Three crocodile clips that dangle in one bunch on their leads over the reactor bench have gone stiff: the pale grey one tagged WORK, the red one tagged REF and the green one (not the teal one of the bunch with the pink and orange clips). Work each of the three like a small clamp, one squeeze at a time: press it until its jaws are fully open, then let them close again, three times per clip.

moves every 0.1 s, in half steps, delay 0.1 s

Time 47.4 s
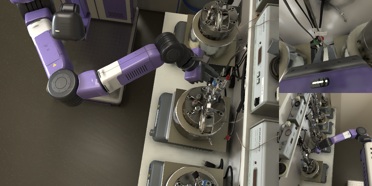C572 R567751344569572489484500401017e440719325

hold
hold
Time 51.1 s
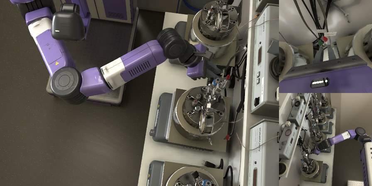C572 R569750345569572488484500401018e442718326

R511488488
R519488502
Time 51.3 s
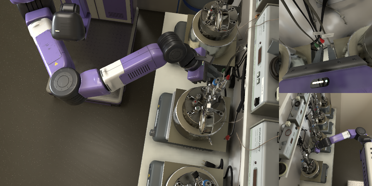C572 R570749343569572489484500401018e443718327

R518488509
R516492509
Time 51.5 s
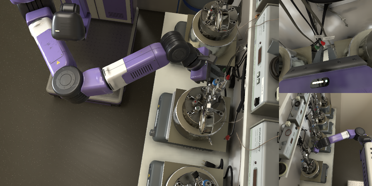C572 R572748344569572489484500401018e445717328

R512494504
R507496500
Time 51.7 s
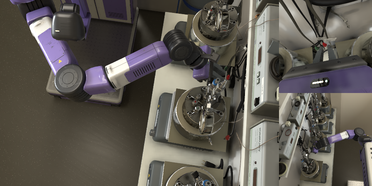C572 R574748344569572488484500401018e447717329

hold
R499496502
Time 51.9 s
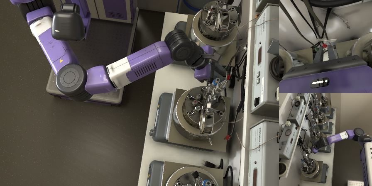C572 R574748344569572488484500401018e447717329

hold
hold
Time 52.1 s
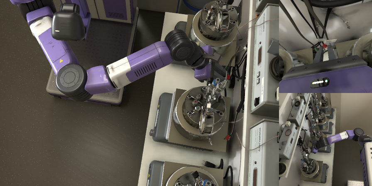C572 R574748344569572488484500401018e447717329

hold
hold
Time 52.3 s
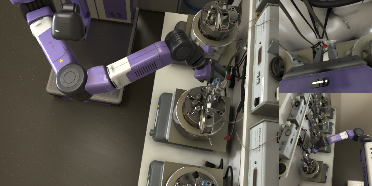C572 R574748344569571488484500401018e447717329

R499496502500500500482
hold
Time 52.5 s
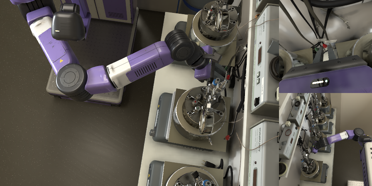C572 R574748344569572488484500401018e447717329

hold
hold
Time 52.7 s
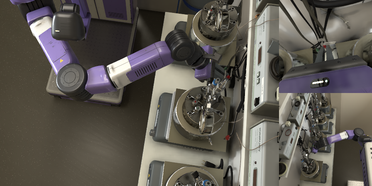C572 R575748344569572489484500401008e447717329

hold
hold
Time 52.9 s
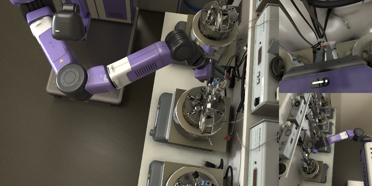C572 R575748344569572488484500401008e447717329

hold
hold
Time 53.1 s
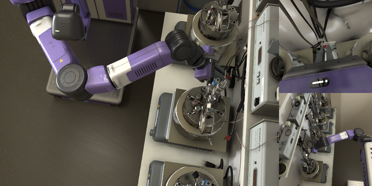C572 R575748344569572488484500401008e447717329

hold
R497498500500500500510
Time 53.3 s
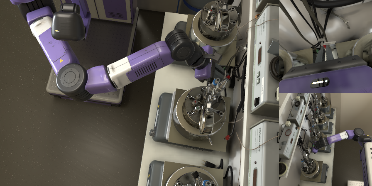C572 R575748344569572488484500401008e447717329

R497498500500500500509
hold
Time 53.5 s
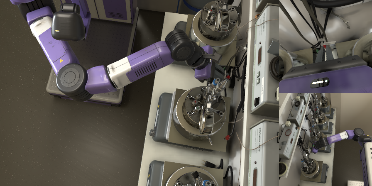C572 R574748344569572489484500401008e447717329

hold
hold
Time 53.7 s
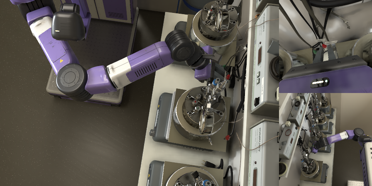C572 R574748344569572489484500401017e447717329

hold
hold
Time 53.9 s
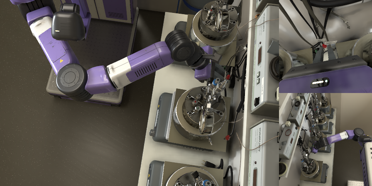C572 R574748344569572489484500401017e447717329

hold
R496496502
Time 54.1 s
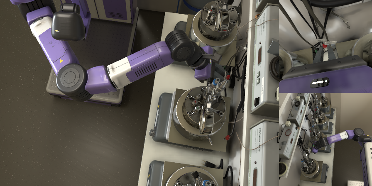C572 R574748344569572489484500401017e447717329

R495496504
R496496502499500502500
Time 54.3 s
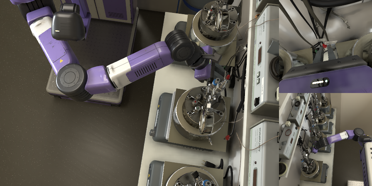C572 R574748344569572489484500401017e447717329

hold
R498496503
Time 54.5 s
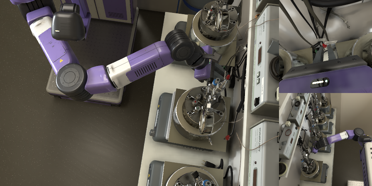C572 R574748344568572488484499401017e447717329

hold
hold
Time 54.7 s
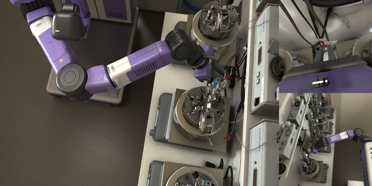C572 R574748344568572488484499401017e447717329

hold
R499496502
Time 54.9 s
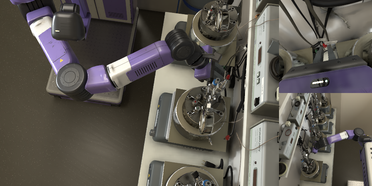C572 R574748344568572488484499401017e447717329

R499496502500500500483
hold
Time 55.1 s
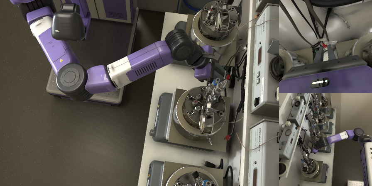C572 R574748344568572488484499401017e447717329

hold
hold
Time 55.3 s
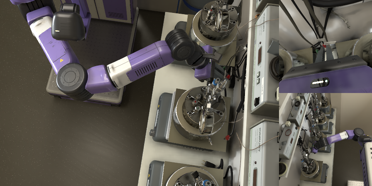C572 R574748344568572488484499401008e447717329

hold
hold
